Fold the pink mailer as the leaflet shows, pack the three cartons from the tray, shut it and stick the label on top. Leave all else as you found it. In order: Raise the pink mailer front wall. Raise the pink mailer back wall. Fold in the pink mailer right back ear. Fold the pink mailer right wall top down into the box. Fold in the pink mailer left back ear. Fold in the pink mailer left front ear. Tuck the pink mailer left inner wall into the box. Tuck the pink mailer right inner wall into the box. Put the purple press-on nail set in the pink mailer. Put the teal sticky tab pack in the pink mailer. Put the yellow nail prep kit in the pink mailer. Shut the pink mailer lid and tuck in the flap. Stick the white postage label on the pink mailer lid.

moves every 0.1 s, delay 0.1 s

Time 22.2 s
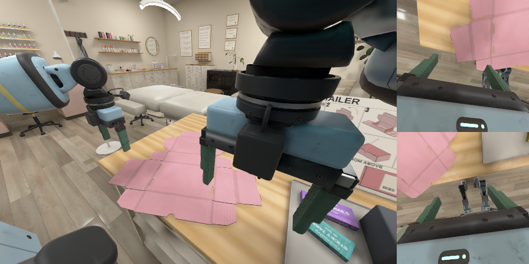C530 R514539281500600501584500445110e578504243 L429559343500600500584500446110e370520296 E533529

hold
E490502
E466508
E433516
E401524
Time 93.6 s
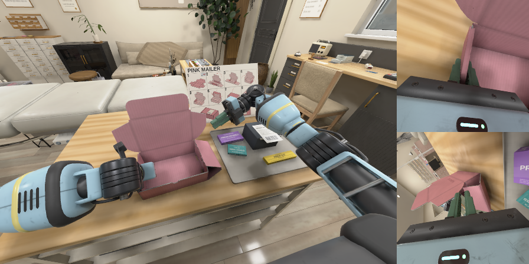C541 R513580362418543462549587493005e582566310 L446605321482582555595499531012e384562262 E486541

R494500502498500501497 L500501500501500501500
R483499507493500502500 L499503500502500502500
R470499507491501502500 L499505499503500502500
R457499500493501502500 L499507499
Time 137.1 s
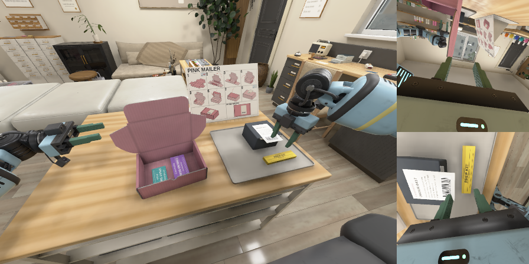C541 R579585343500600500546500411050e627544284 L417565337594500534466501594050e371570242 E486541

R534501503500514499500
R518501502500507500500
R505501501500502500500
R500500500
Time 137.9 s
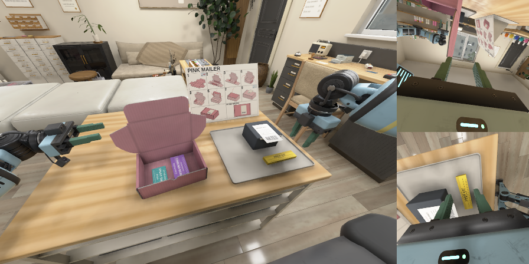C541 R595585344500600500526500403050e632544278 L417565337594500534466501594050e371570242 E486541

R499523499
R499536498e502503497
R498544498
R498538499
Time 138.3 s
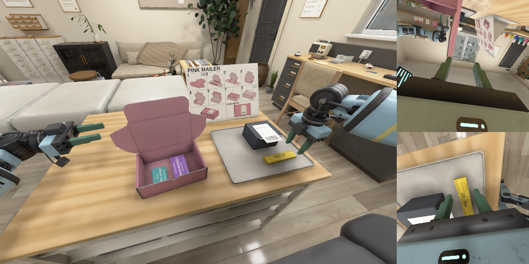C541 R594597343500600499526499403050e632545277 L417565337594500534466501594050e371570241 E486541

R499529499
R499515499
hold
R500500500
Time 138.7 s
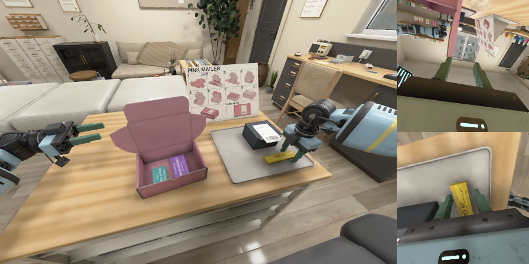C541 R594607343500600500526499403050e632547277 L417565337594500534466501594050e371570241 E486541

R501500501500500500460
R500500500500500500460
R500500500500500500460
R500500500500500500490
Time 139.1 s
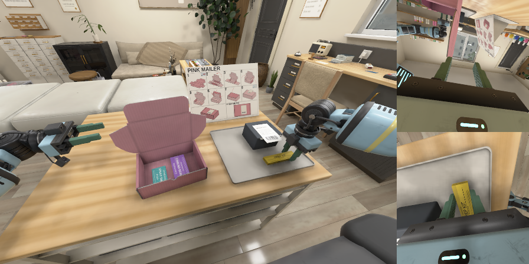C541 R594607343500600500526500403033e632547277 L417565337594500534466501594050e371570241 E486541

R500500500500500500490
R500500500500500500490
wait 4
R500486500
R500470500
R496453501
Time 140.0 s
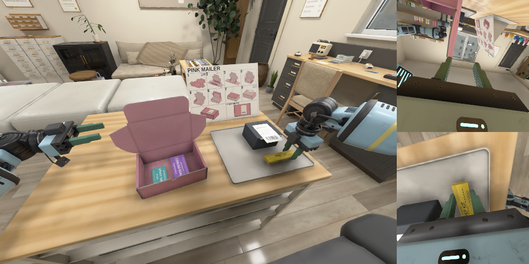C541 R594603343500600500526500403033e632547277 L417565337594500534466501594050e371570241 E486541

R489446500
R470456498
R451475496500499500500
R440490496e477499529
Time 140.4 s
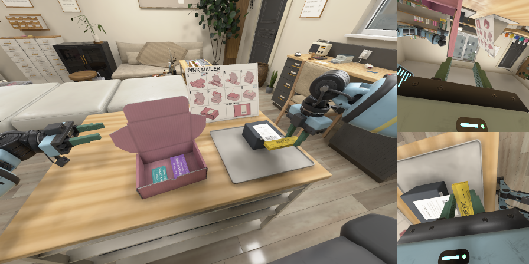C541 R585584342500600500526500403033e630544280 L417565337594500534466501594050e371570242 E486541

R435497496499499501500e472500532
R435500495499499501500e468501533
R435502495500498501500e464502533
R436500495
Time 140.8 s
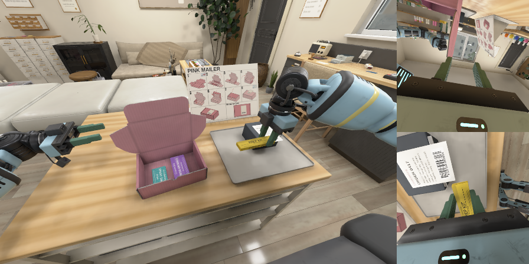C541 R557583341501600499528499404033e618544294 L417565337594500534466502594050e371570241 E486541

R435501494500499501500
R435501492
R437502490500498500500
R437503488500498501500
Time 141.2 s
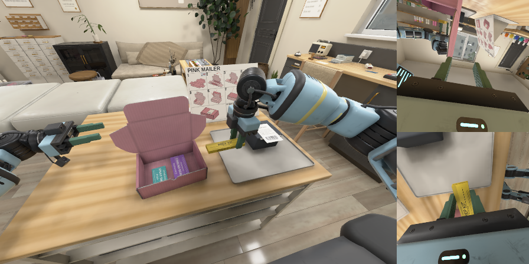C541 R529583338500600500529500404033e600545307 L417565337594500534466501594050e371570241 E486541

R437504486
R438504484500499501500e447498514
R441504483500498500500
R452504486
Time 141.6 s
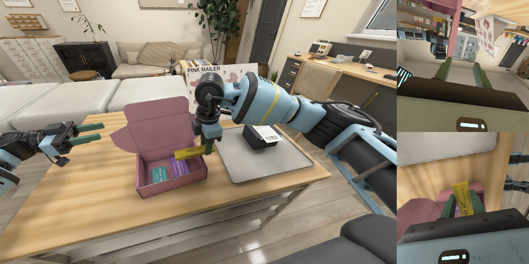C541 R502585332500600500532500405033e578545314 L417565337594500534466501594050e371570241 E486541

R465503490500499501500
R482501495
R495500498
R500500500
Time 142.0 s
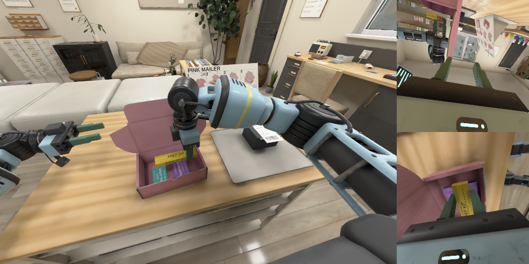C541 R489586329500600500533500405033e564545316 L417565337594500534466501594050e371570241 E486541

hold
R500501500
R498504497
R497508494500501500500
R497517495
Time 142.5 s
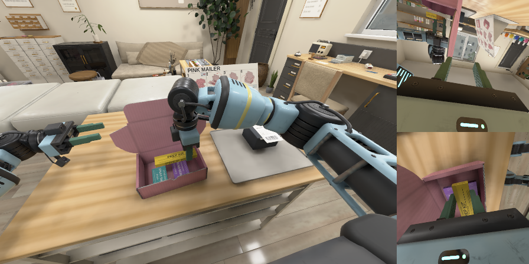C541 R489586328500600500533500405033e563546316 L417565337594500534466501594050e371570241 E486541

R498525498
R500529500
R500528500
R500523500
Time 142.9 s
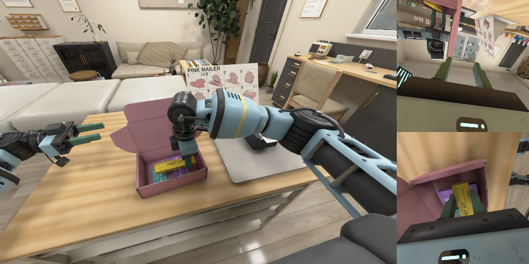C541 R488596327500600500532500405033e563551316 L417565337594500534466501594050e371570241 E486541

R500516499500500500511
R500509500
R500503500
hold
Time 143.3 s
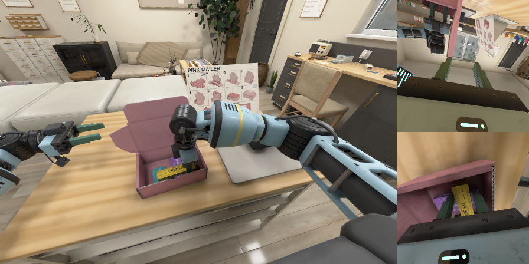C541 R488604327500600500532500405044e564555315 L417565337594500534466501594050e371570241 E486541

hold
hold
R500486500
R501470501
R502454502499500502500
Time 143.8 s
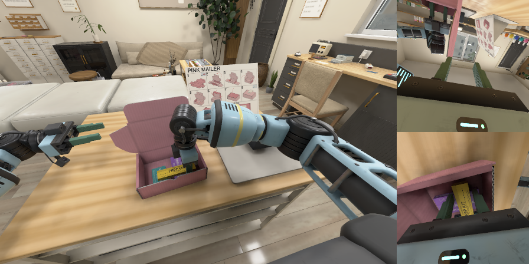C541 R488602327500600500532500405044e564554315 L417565337594500534466501594050e371570241 E486541

R504444504497500506500
R513443510493500520500
R522447516488501535500
R527451522485501544500
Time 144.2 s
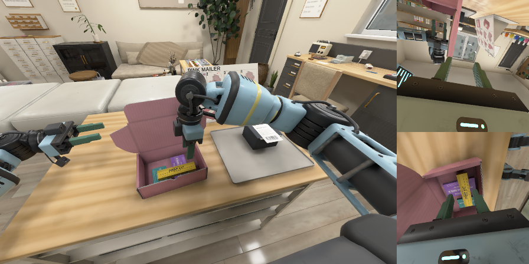C541 R491579329486599495532500405044e571546316 L417565337594500534466501594050e372570242 E486541

R524452525484500547500
R514457528484500548500
R503462532483501549497 L500500500
R491468534483501549500 L505500503
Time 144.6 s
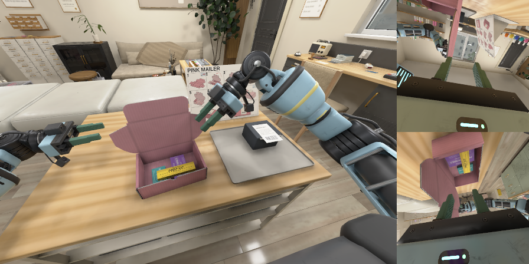C541 R499558338428564475533500405044e593558308 L417565337594500534466501594050e371570242 E486541

R480473532485501546485 L511500507501501500500
R465484516489501531500 L518499511
R454494497494501515493e469516502 L522499513502501501500
R457498488 L521499511
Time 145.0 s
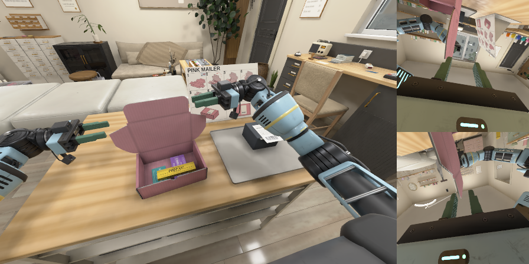C541 R491546349405505468532501405027e583573307 L422565340594500533467501594050e373570244 E486541

R469500490500500502480 L515499508
R483501495 L508500504
hold
L500500500
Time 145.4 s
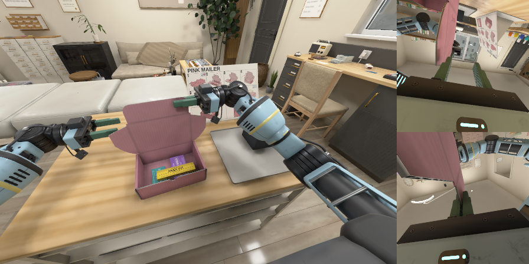C541 R477546346405500468532501405003e575575308 L428564343595500532468499595050e376571249 E486541

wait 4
L500499499
hold
hold
L500500500
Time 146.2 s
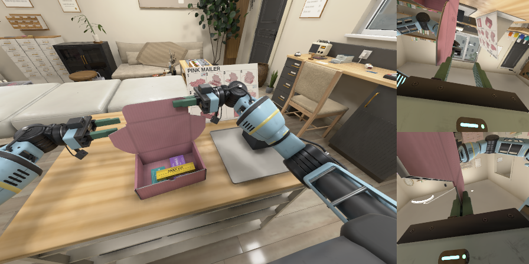C541 R477546346405500468532501405002e575575308 L428564343595500533467499595050e376571248 E486541

hold
L501500498500500500503
L505500487
L509500476
L515500477
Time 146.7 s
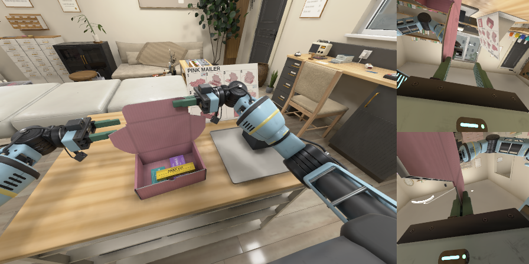C541 R477546346405500468532501405002e575575308 L430564339595501533467499595053e375571246 E486541

L521500483501501500500
L526500490
R499501501 L528501496e501501501
L528501502
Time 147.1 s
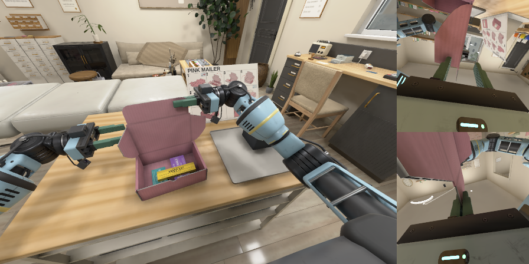C541 R477546346406500466534501406002e575575308 L439564333595500532468498595053e372573240 E486541

L528500507500500500485
L528500511
L526500512500500500473
L520500512
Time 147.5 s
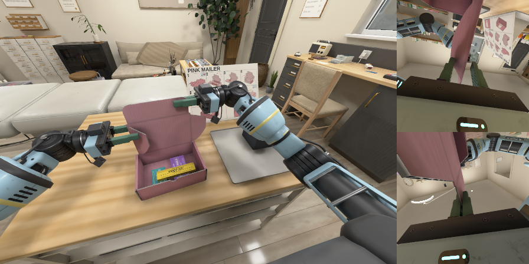C541 R477546346405500468532501405002e575575308 L450564336595500532468499595031e375574244 E486541

L513500510
L506501506
L502500502
hold
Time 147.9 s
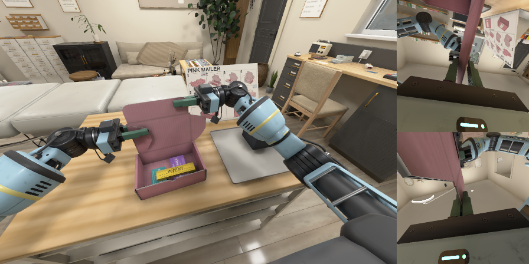C541 R477546346405500468532501405002e575575308 L455564339595500532468499595023e378575249 E486541

L500500501500500500478
hold
hold
hold
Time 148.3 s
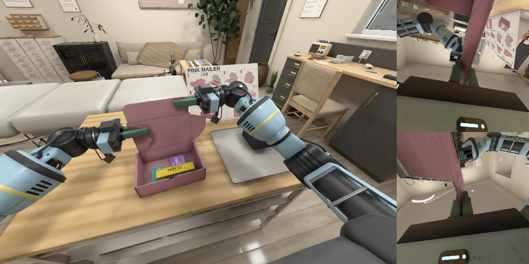C541 R477546346405500469531502405002e575575308 L455564339595500531469499595010e378575249 E486541

hold
hold
R499501498499499499522
hold
hold
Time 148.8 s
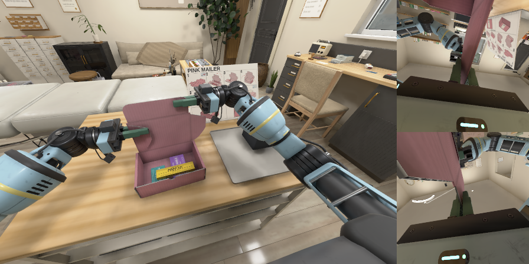C541 R477546346405500468532501405009e575575308 L455564339595500531469499595010e378575249 E486541

R500499500500500500500
R507500503500500500508
R519501507
R532503516500500500514
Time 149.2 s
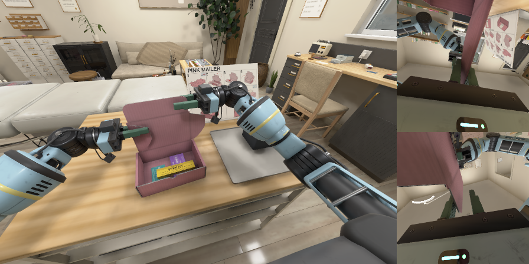C541 R478546346405500468532501405032e576575308 L455564339595500532468499595010e378575249 E486541

R542506526
R537516533500500500504
R523530537
R508538530
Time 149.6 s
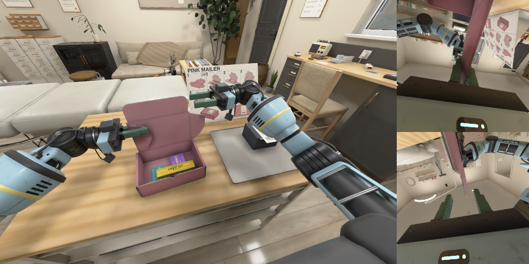C541 R494549356405500468532501405050e580573308 L455564339595500532468499595010e378575249 E486541

R502537516
R502527499
R507514483
R506503474500500500504
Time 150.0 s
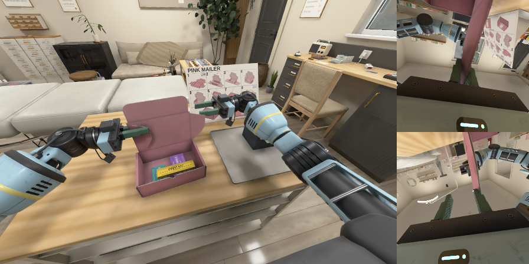C541 R497564364405500468532501405050e574574308 L455564339595500532468499595010e378575249 E486541

R499501472
R490500474 L498500502500497500500
R484499477
R481499481
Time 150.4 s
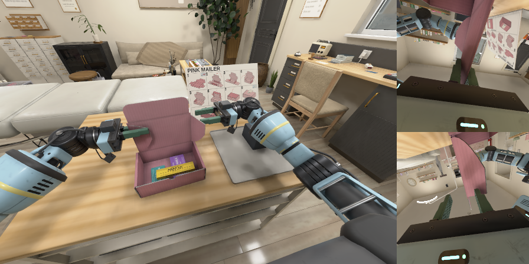C541 R496565353405500469531501405053e583581303 L455564338595500530470499595010e379575249 E486541

R478499486
R474499489500500500485
R471500492
R473500494500500500474
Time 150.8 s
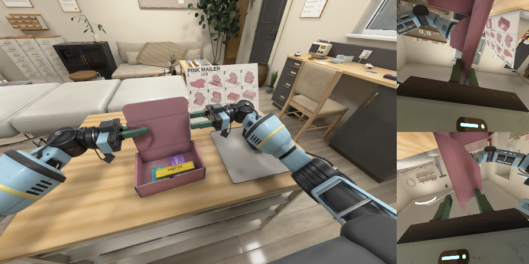C541 R487565347405500468532501405048e581584302 L455564339595500531469499595010e378575249 E486541

R480499498
R486499498500500500475
R493500499500500500500
hold
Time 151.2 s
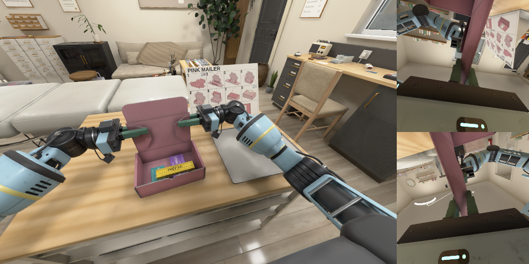C541 R479565346405500469531501405009e576584303 L455564338595500530470499595010e378575249 E486541

R497500498
hold
hold
R497500498499500500522
hold
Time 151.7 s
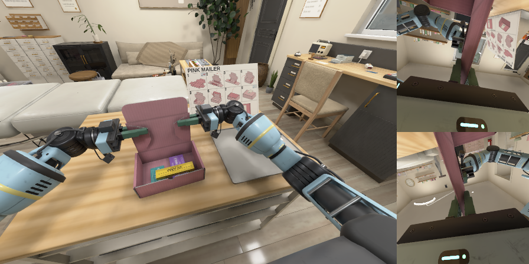C541 R479565346405500468532502405009e576584303 L454564338595500530470499595010e378575249 E486541

hold
hold
R502494500500500500504
R506482500
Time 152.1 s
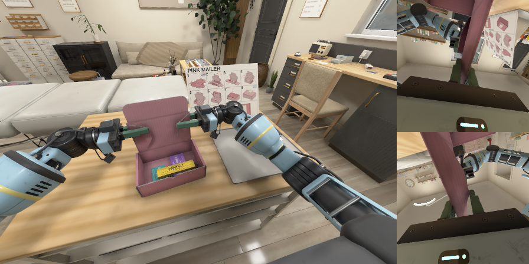C541 R478564345405500468532501405035e575584303 L455564339595500532468499595010e378575249 E486541

R505470501502500494500
R498464501506500481500
R488466494510500468500 L500500499501500501500
R479474480513499459500 L501500497503500501500
